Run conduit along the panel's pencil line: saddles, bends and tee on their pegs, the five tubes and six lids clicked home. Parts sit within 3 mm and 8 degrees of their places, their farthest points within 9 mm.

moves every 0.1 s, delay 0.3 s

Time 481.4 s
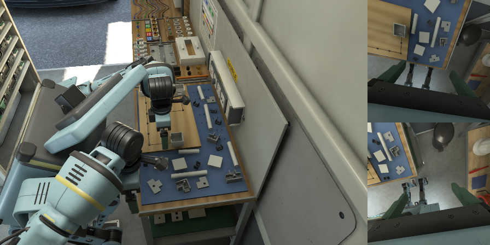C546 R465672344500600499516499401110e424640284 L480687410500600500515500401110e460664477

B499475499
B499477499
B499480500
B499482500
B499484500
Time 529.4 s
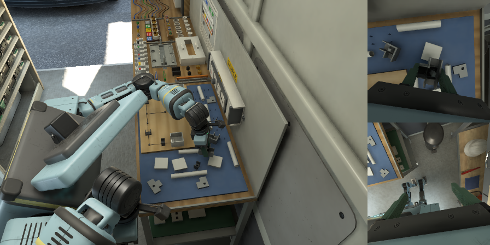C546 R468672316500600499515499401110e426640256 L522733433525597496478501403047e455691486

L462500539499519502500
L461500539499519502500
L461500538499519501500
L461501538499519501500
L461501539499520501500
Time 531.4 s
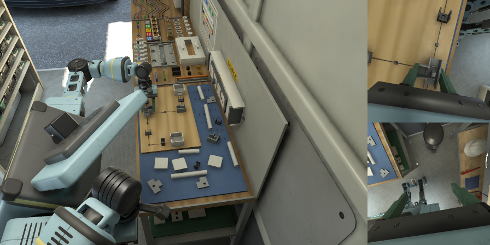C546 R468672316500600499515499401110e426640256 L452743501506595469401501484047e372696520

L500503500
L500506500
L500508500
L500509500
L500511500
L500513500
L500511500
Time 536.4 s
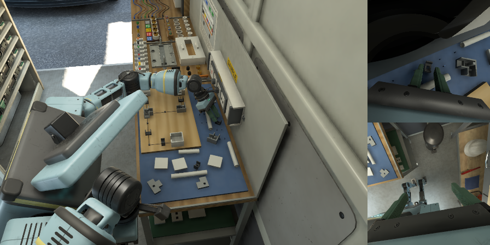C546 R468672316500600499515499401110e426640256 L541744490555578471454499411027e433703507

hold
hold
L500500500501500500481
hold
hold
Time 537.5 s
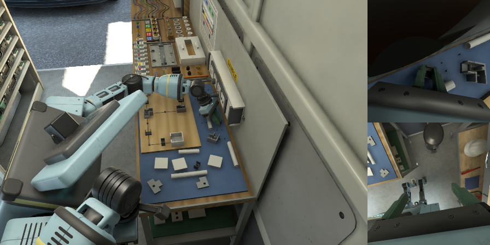C546 R468672316500600499515499401110e426640256 L544749489555578472454500411017e436705505

L472470510e474486518
L462475507500501500500e466487521
L456484503500503501500e461493520
L457493504501509502500e467497515
L461499506502515503500e475498510
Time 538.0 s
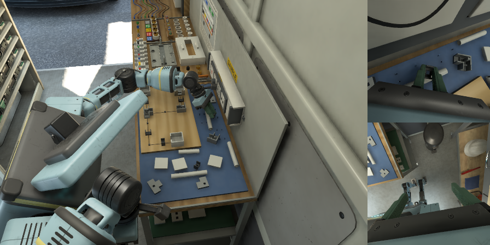C546 R468672316500600499515499401110e426640256 L534738492555578472454501411017e428701510

L464501507502518503500e481500507
L466501507501518503500e481498506
L467501507501518502500
L468500508501518502500
L468500508500518502500
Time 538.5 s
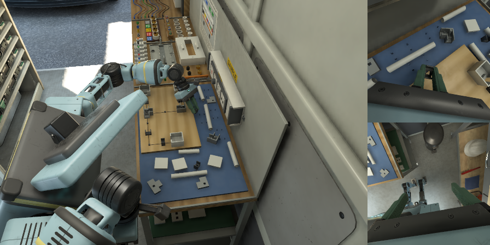C546 R468672316500600499515499401110e426640256 L511735495545581463435501424017e411699518

L467501508499518501500
L467501508499518500500
L468500508498517500500
L468503508498517500500
L469505508497517499500
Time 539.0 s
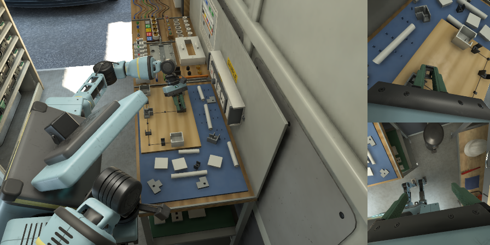C546 R468672316500600499515499401110e426640256 L493735499529582451413501450017e402698520

L472509507497515499500
L477513506497512499500
L486514503498508500500
L494512502
L498507500500501500500
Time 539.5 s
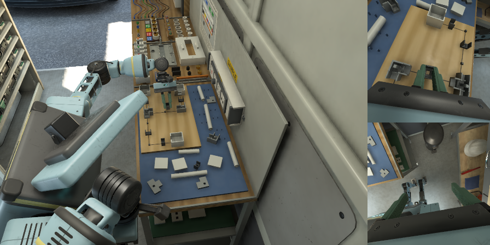C546 R468672316500600499515499401110e426640256 L477738503514579441402501479017e394699521

hold
L500500500
hold
hold
L501503500
L501505500501500500500
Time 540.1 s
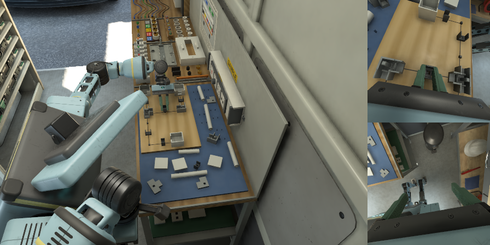C546 R468672316500600499515499401110e426640256 L474742504511578439401501484017e392700521

L500507500
L499508500
L499508500
L500509500
L500511500500500500500
L500512500
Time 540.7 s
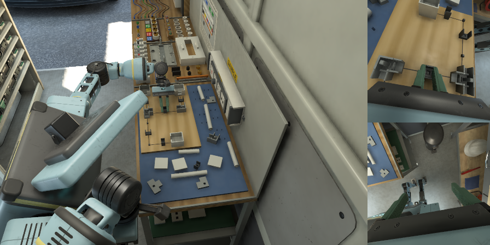C546 R468672316500600499515499401110e426640256 L474745504511579439401501484017e392700521

L500513500
hold
hold
L500507500
L500502500500500500510
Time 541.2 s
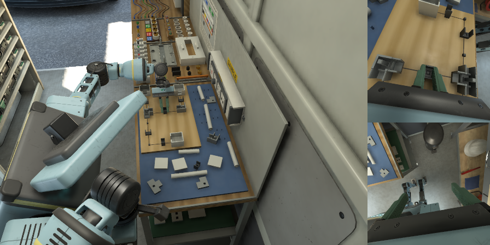C546 R468672315500600499515499401110e426640256 L474746504511579439401502484018e393700521

L500501500500500500506
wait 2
L500499500
L500492500
L501483499
L503474498501499500500
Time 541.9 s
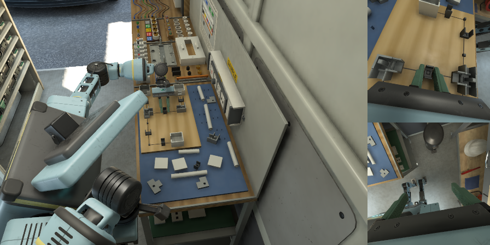C546 R468672316500600499515499401110e426640256 L474746504511579439401502484023e392700521

L508469495502497502533
L519479487503492504500e514494499
L529492479505487505500
L535499476507485506500
L535501475507485506500
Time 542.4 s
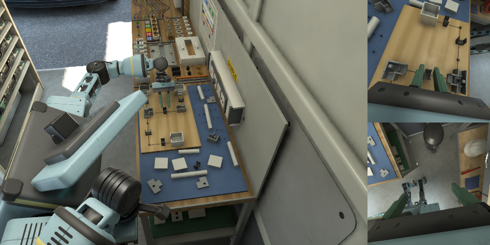C546 R468672316500600499515499401110e426640256 L475736503511580441402501482024e394699521

L535500475506485505500
L535500476506484504500
L535501476506483504500
L534501476505483503500
L535501476505484503500e532492486
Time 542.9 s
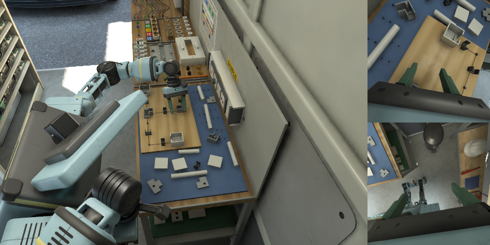C546 R468672316500600499515499401110e426640256 L493734490516587453410494456057e408698519

L534501476505484503500e532492484
L535500475505483502500
L534500476505483501500
L534500477505483500500
L532501478505484500500
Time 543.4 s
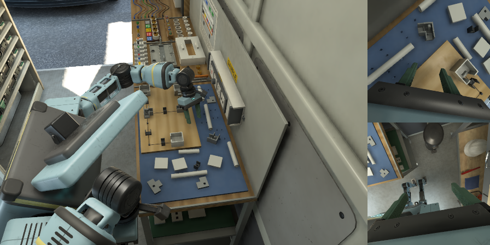C546 R468672316500600499515499401110e426640256 L513734477522592469429493430057e426696512

L527505481503487500500
L521509485502491500500
L512512492501495500500
L505511497
L502506500
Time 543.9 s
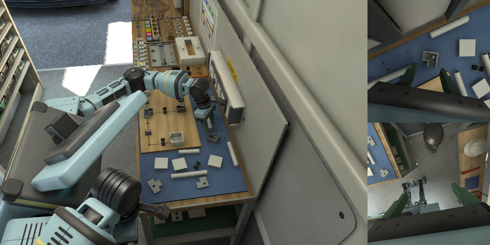C546 R468672316500600499515499401110e426640256 L531735465527595484453499412057e443694499

hold
L500500500
hold
hold
hold
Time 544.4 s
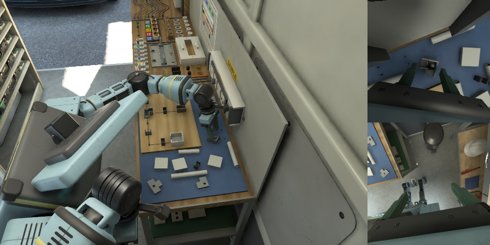C546 R468672316500600499515499401110e426640256 L534739463528595486457499410057e447695496

L501504499
L502509498e500500499
L504517497
L506522497
L505521497
L504513498
L502506499
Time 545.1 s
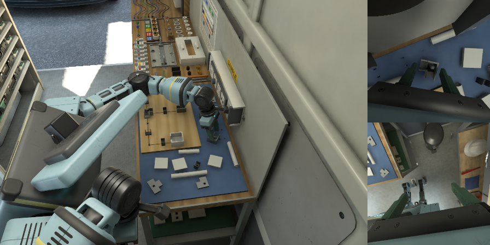C546 R468672316500600499515499401110e426640256 L535743462528595486457499410057e447696496

hold
hold
L499500500500500500480
hold
L500500500
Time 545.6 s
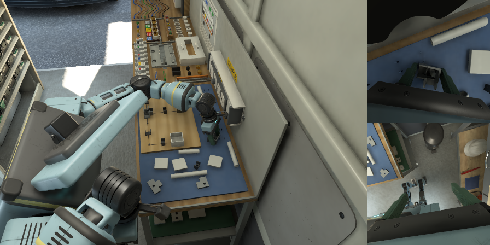C546 R468672316500600499515499401110e426640256 L537750461528595486457499410057e449699494

hold
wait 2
L495493503
L488485506
L478475509500502500500
L469470509501504500500
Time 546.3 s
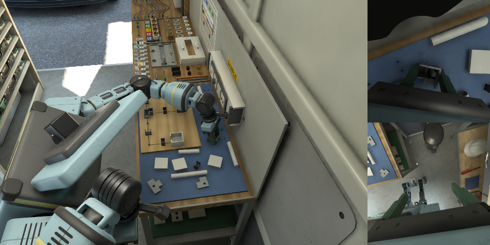C546 R468672316500600499515499401110e426640256 L537750461528595486457499410047e449699494

L459473504501509501500e472488524
L453480498501514502500e470490523
L451487495501517502500e470495521
L453492492501518502500e473497517
L454497490500519502500
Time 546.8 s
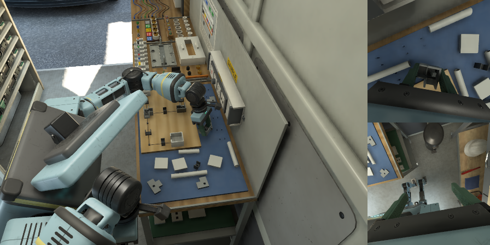C546 R468672316500600499515499401110e426640256 L523737464527595485451501413047e438694504

L456499488500519502500
L456500488500519501500
L456500488499520501500
L457501488499519501500
L458502488499519500500
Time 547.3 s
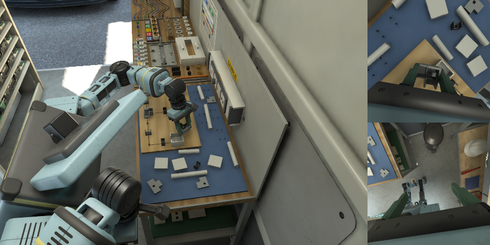C546 R468672316500600499515499401110e426639256 L497733460519596479425501434047e423693513

L457504488499519500500
L458508489498518500500
L464515491498516500500e480501505
L472519493498513500500
L484517496499507500500
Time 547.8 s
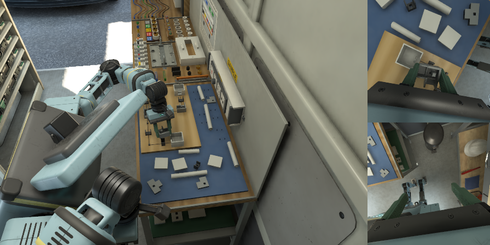C546 R468672316500600499515499401110e426639256 L473734453511596473406501465047e410695518

L493513498
L498508499500501500500
hold
hold
hold
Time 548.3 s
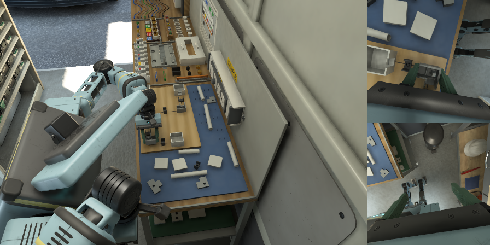C546 R468672316500600499515499401110e426640256 L461743450506595469401501484047e402697520

hold
L501503500
L501506501
L500509501
L500510500500499500500
L500510499
L500512500
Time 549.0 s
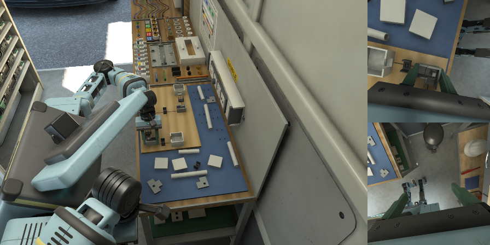C546 R468672316500600499515499401110e426640256 L461745450506595469401501484047e402697520

L500510500
hold
hold
L500505500
L500502500500500500510
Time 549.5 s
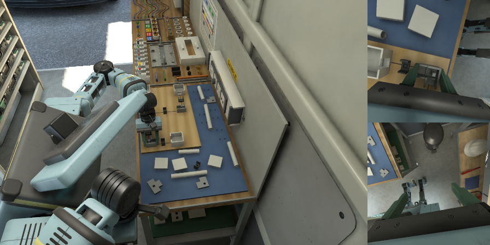C546 R468672316500600499515499401110e426640256 L461747450506595469401501483047e402698520

L500501500500500500506
hold
L500500500
L500499500
L500492503
L500483505
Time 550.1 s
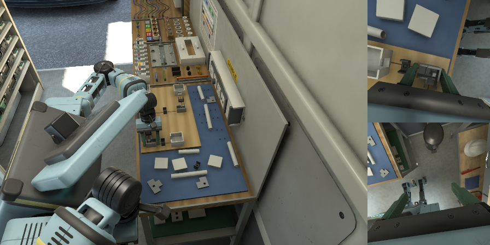C546 R468672316500600499515499401110e426640256 L461747450506595469401501483053e402698520

L499473508
L501468509500501500474
L513474500503505499500
L527486488505509498500e539492491
L537495480507512498500e551492485
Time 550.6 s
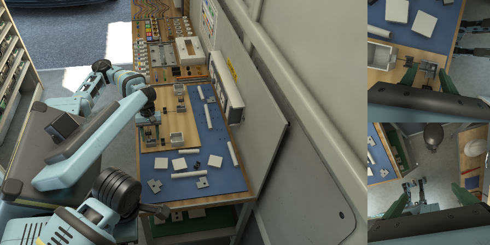C546 R468672316500600499515499401110e426640256 L461738452506595469401501484053e400697520

L541500476508514498500e557493478
L541502474508515498500
L541501475507515498500
L542501475507515498500
L542501475508515498500
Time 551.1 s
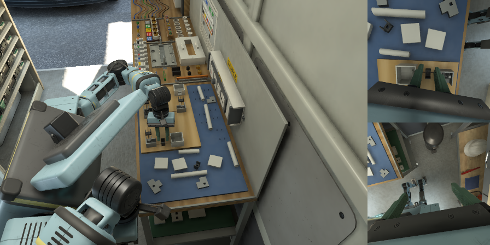C546 R468673316500600499515499401110e426639256 L478733444503598479400504505027e422692514

L542501475508515499500
L541501475507515499500e536494459
L540502476507514499500e532493457
L535505479506512500500e526495460
L522516487504508500500
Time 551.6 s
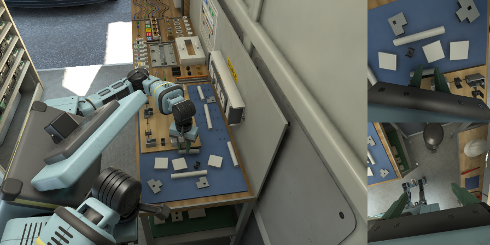C546 R468672316500600499515499401110e426640256 L501733430501600492406503534027e448690494

L509525495501504499500
L503522500500501499500
L500515501
L500507500
hold
